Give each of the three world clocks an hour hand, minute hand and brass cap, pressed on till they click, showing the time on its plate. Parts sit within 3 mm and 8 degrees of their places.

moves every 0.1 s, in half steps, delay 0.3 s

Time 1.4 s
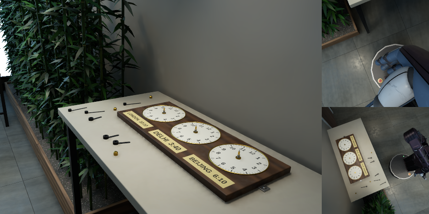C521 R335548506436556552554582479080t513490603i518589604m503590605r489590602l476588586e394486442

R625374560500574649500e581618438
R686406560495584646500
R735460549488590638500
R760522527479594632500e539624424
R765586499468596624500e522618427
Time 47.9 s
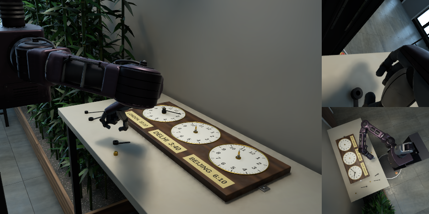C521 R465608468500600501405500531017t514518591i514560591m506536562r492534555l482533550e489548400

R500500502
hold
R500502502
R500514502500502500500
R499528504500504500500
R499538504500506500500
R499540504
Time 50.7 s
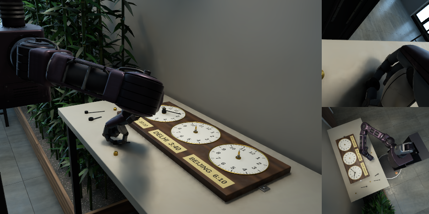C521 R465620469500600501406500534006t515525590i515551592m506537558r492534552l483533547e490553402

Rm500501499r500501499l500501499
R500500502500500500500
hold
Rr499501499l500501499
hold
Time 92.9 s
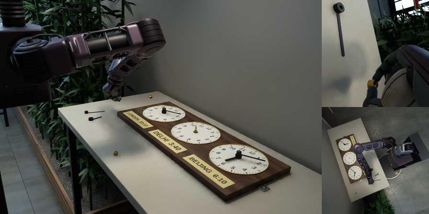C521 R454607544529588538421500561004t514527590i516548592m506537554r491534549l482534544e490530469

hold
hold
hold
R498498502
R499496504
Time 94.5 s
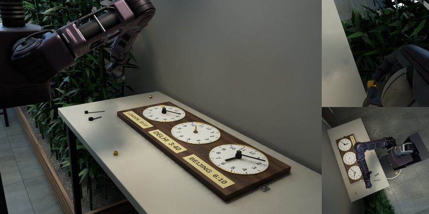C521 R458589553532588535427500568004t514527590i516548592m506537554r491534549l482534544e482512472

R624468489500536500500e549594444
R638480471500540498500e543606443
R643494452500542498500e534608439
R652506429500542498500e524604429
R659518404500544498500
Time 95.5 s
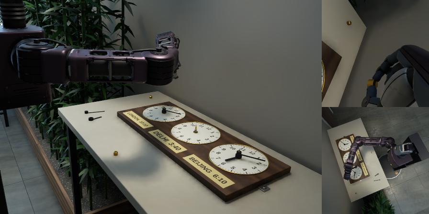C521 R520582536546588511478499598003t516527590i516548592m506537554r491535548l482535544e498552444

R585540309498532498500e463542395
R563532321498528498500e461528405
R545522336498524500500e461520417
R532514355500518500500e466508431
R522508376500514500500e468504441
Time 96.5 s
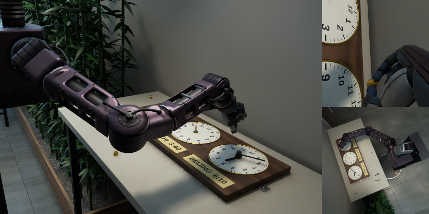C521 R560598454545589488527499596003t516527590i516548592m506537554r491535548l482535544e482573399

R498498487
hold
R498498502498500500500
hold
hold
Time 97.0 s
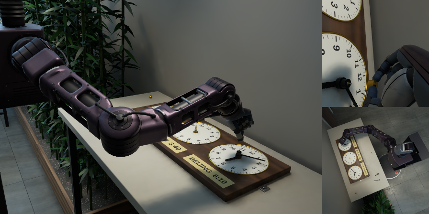C521 R562598441544588486532500595003t515527590i516548592m506537554r492536548l482535544e480572394

hold
R497502504
R500508502
R500514502
R498518502
R498520502
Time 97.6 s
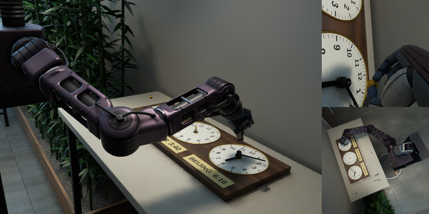C521 R562598441545588485532500595003t515527590i516548592m506537554r492536548l482535544e480572394

R498520502
R498516502
R498510502
R500504502
hold
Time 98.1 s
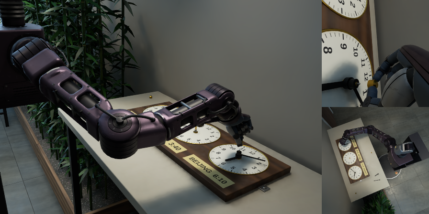C521 R562603441545588485532500595003t515527590i516548592m506537554r492536548l482535544e479574395

hold
R498498500
hold
R498500500505500497500
R496504501510500492500t502504499
R496506499510500492500
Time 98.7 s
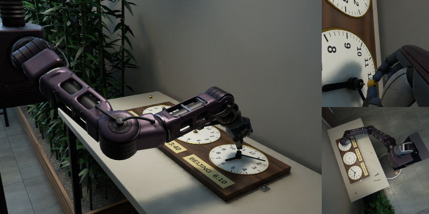C521 R562604441545588485532500595003t515527590i516548592m506537554r492536548l482535544e479575395

R498508500
R498510500
R498510502
R498506502
hold
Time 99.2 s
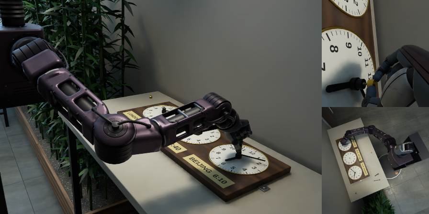C521 R562606441548587490532494595003t516527590i516548592m506537554r492536548l482535544e477576393

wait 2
Rt500502499i500498499
Rt500499500i500499500
Rt500498500i500502500
Rt500496500i500504500
Rt500496500i500504499
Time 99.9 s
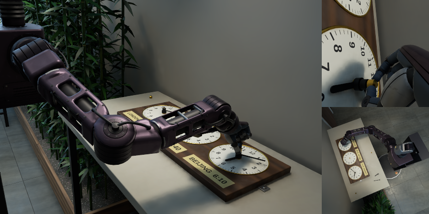C521 R562607441548587490532494595004t516527590i516549592m506537554r492536548l482535544e476576393

Rt500498500i500504500m500500501r500500501l500500501
Rt499501500i499503500m500499504r500499504l501498502
Rm500500505r500500503l501498503
Rt499501500m499500505r500501503l500499502
R498496502m499500504r500500502
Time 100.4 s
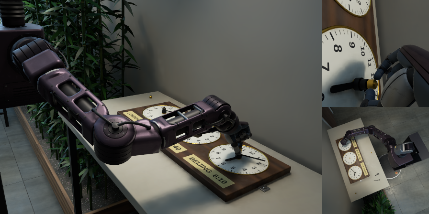C521 R562607441548587490532494595011t516522591i515553591m506537554r492536548l482535544e476576393

R498488502l500500501
R498480502l500500501
R497480493m500500501r500500501l500500501
R494486480l500500501
R492494478l500500501
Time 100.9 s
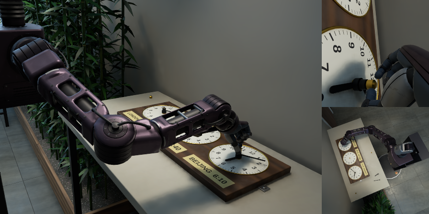C521 R562607441548587490532494595010t515523591i514555592m505537561r492536553l482533547e476576393

Rr500499501l501500501
Rl501500501
Rl500500501
Rr500499501l500500501
Rl500500501
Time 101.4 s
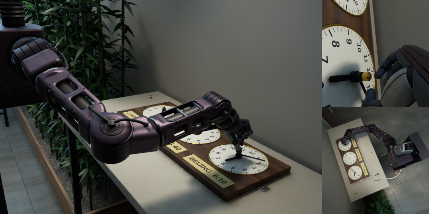C521 R561604437548587490532494595010t515523591i514555592m505536562r492535554l482533548e475574390

R498504500
R498510500
R498514500
R498514502
R498516502
R498522502
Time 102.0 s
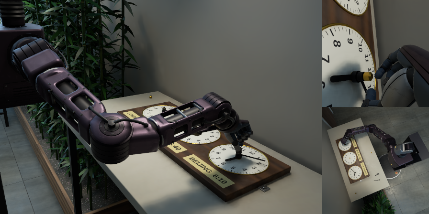C521 R561604437548587490532494595010t515523591i514555592m505536562r492534556l482533550e475574390

R498526502
R496530501i500500502
R496530501i500500503
Ri500500504
R496528501
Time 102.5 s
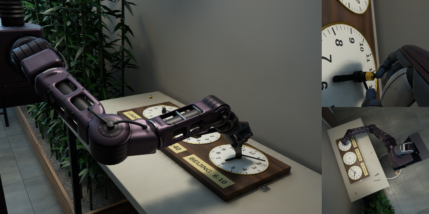C521 R561606437550586490532492594010t515523591i515555589m505536562r492534556l482533550e475575391

Ri500500505
Ri499500505
R496524501t499495500i499506505
R496518501i499507505
R491502506497496506500i498508504
R481482513499490506500
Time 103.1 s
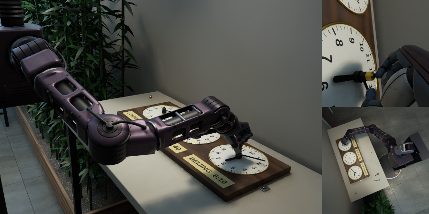C521 R561606437550586491532491594010t515523591i515556590m505537562r492534556l482533550e475575391

R465462524500482508500i499507503
R447446533502474509500i500501499
R431452540502468509500i501497497
R420468544502464509500i501496497
R416484547503460507500
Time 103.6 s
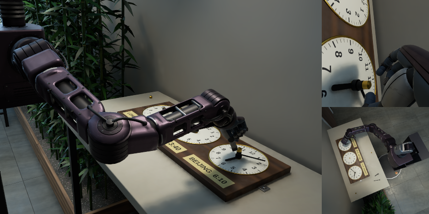C521 R556601440546589495524493597019t514518591i513564595m505537562r492534556l482533550e475573389

R413494549501458504500
R411498552500458502500
R411500552496458499500
R408500554494458497500
R408500554493460495500
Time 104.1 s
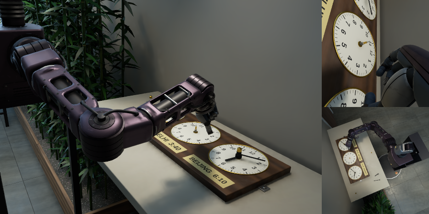C521 R536595452541591510492492599018t514518591i514560591m505537562r492534556l482533550e472569384

R408500554491462494500
R408500554487462491500
R410500556487462491500
R410498556485462491500e527504530
R410498556485462493500e536492535
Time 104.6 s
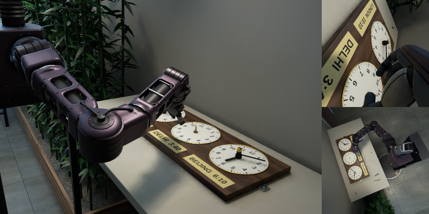C521 R513595465540590518459500591018t514518591i514560591m505537562r492534556l482533550e471569383

R410498554485462495500e541490542
R412500555484462497500e545494553
R413500553486462497500e545494562
R412500555486460499500e548494570
R413498553487460502500e546488580
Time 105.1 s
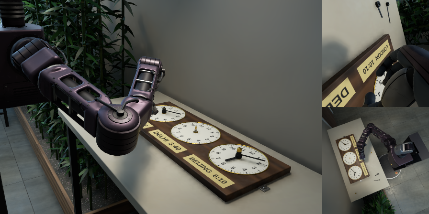C521 R490595478540590519432515572018t514518591i514560591m505537562r492534556l482533550e479570392

R413498553491460504500e543480584
R413500551495460507500e537474582
R417500549496462509500e532474579
R420498548500462510500e526470578
R422500546504462513500e518472575
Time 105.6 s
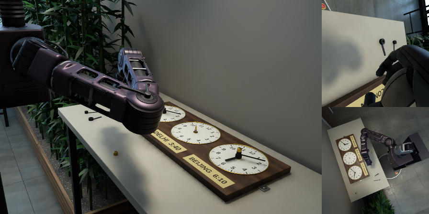C521 R468595492532592523412521542018t514518591i514560591m505537562r492534556l482533550e491567411

R427502543505462515500e512488567
R429506541509462516500
R431516540513464515500
R440528535513468515500
R450540529514474513500
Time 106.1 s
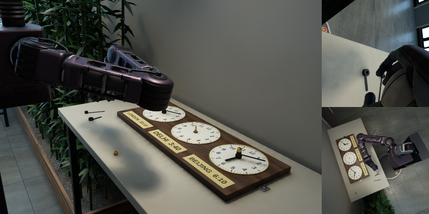C521 R448596503514594532401511510017t514518591i514560591m505537562r492534556l482533550e497561431

R461546521510482510500
R475546512507488505500
R487538506504494503500
R495526503502498500500
R498514502
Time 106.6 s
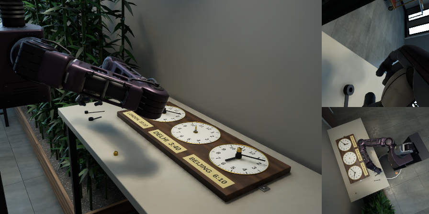C521 R435604511495590542401500488017t514518591i514560591m505537562r492534556l482533550e494571442

R498506502
hold
hold
hold
R499510504
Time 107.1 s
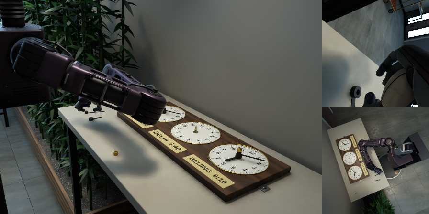C521 R434609511494590543401500486017t514518591i514560591m505537562r492534556l482533550e492575442

R498520510500498500500
R497532516
R496538520
R497534518
R497526514
R499516508
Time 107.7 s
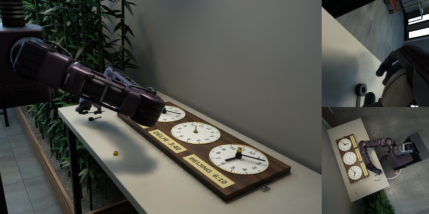C521 R434614514493590543401500485017t514518591i514560591m505537562r492534556l482533550e491577443

R497512506
hold
hold
hold
R498500502500498500500t500504500i500495500
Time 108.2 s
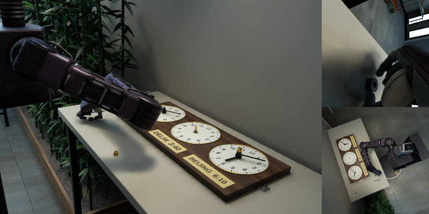C521 R433619516493590543401500485017t514518591i514560591m505537562r492534556l482533550e489581445

hold
Ri500495500
Rt501502500i501495500
Rt501502500i501495500
Rt500503500i500495500
Rt500503500i500495500
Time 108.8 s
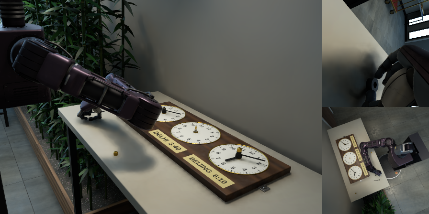C521 R433619516493590543401500484011t514522591i514555592m505537562r492534556l482533550e489581445

Rt500500499i500498499
Rt500503498i501496497m500500498r500500498l500500498
Rm500500497l501500498
Rt501505498i501496498r500500497
Rt500504499m500500497l501500498
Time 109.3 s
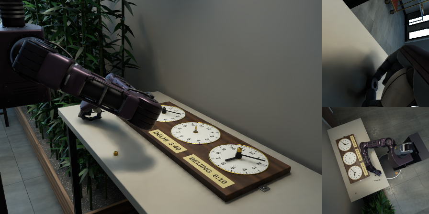C521 R433619516493590543401500484008t514523591i515551592m505536562r492534555l482533550e489581445

Rr500500498
Rt500503499m500500497r500500498l500500498
hold
R498498502m500500498r500500498l500500498
R498492502
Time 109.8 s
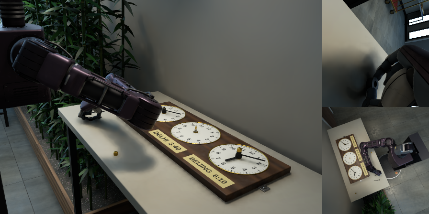C521 R433619516493590543401500484006t515525590i515551592m505537558r492534552l483533547e489581445

R500482500
R502466500500502500500
R506452499498506500500m500501499r500501499l500501500
R515438495496512501500
R528430491493518503500
R543432486491526504500e522448468
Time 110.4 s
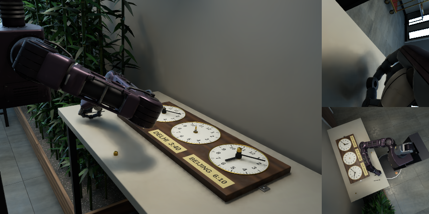C521 R434616516493590543401500485006t515525590i515551592m505537555r492533550l482533545e490579445

R552438483489532506500r499501499l500501499
R559452481489536506500
R561468481489536506500
R563484481489538506500
R563492481489538504500
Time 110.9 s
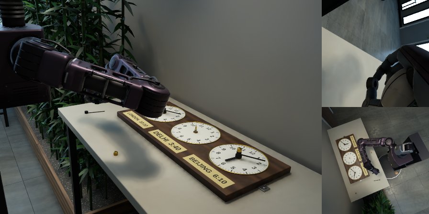C521 R443599513498592539400496503007t515525590i515551592m505538554r492535549l482534544e495568440

R563498479489538502500
R561500481490538500500
R561500481490540500500
R561500481492540500500
R563500481494540499500
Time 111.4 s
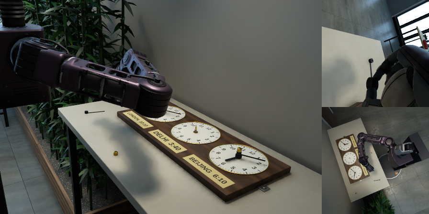C521 R457595508504595530406494533007t515525590i515551592m505538554r491535548l482535544e495563426

R563500481494538499500
R563500479493540497500
R561500479494540497500
R561500481495540495500
R561498481495538495500
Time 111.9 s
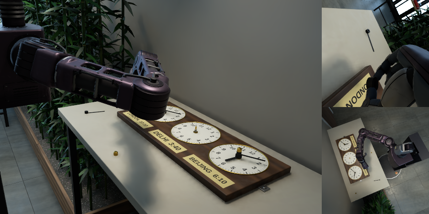C521 R476595502513597519425497566007t515525590i515551592m505538554r491535548l482535544e494560415

R561498481497538495500
R561500481497540493500
R561500481498540491500e494486480
R561498481498540491500
R561498481500538492500
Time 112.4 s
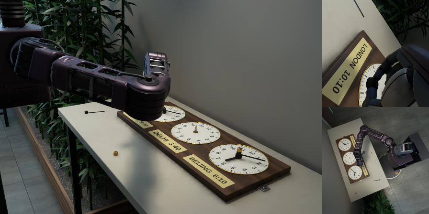C521 R492595497521597509452502588007t515525590i515551592m505538554r491535548l482535544e492557408

R563500481500538490500
R563500481500538488500
R561500481500540488500
R561502481502538488500
R561504481502538488500
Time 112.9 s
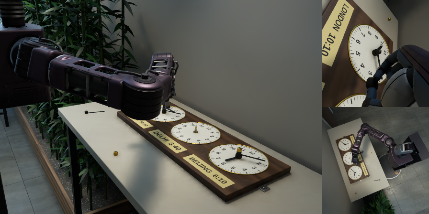C521 R509595491529596499485505599007t515525590i515551592m505538554r491535548l482535544e490555404

R561514481503536486500
R557524480503536486500
R548532485502530488500
R537532489502522490500
R523526494501514492500
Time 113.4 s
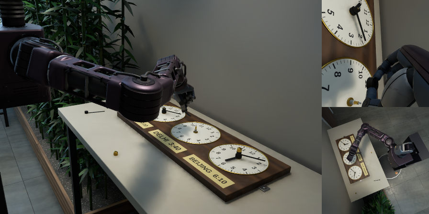C521 R525596486536593490519504598007t515525590i515551592m505538554r491535548l482535544e490556403

R511518496501508496500
hold
hold
R498498502
hold
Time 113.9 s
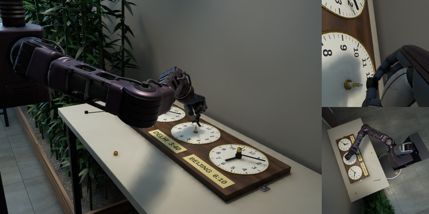C521 R534604483540590484537500593007t515525590i515551592m505538554r491535548l482535544e489560404

hold
R498500502500496498500
R498504500500490498500
R498508500500486500500
R496510499500484500500
R496510501500488500500
R498510502
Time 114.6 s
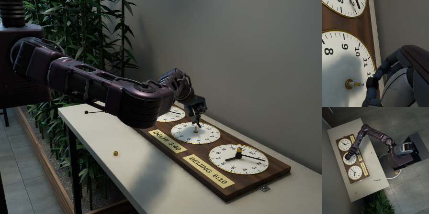C521 R534604483541590485534500594007t515525590i515551592m505538554r491535548l482535544e489560404

R498510502
R498510502
R498510502
R498510500
R498510500
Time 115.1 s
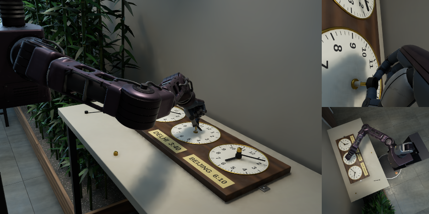C521 R534607483542590489527500596007t515525590i515551592m505538554r491535548l482535544e489561403

R498510500
R498510502
R498510502
R498510502
R498508502
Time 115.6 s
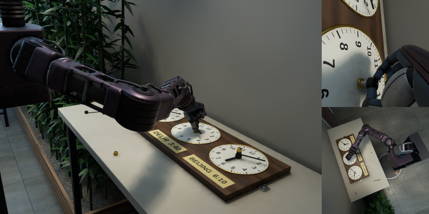C521 R534610482542590489527500596007t515525590i515551592m505538554r491535548l482535544e488562403

R498506502
hold
hold
hold
Rt500501500i500497499
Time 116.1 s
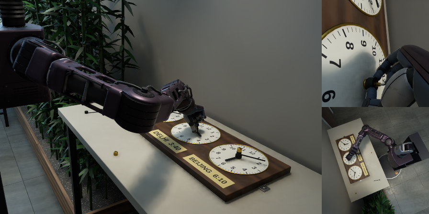C521 R534612483542590489527500596007t515525590i515551592m505538554r491535548l482535544e488563403

Rt500501500i500499500
R500500500t500498500i500502500
Rt500497500i500503500
hold
Ri500503500
R496498501t500501500m500499504r500500502l500498502
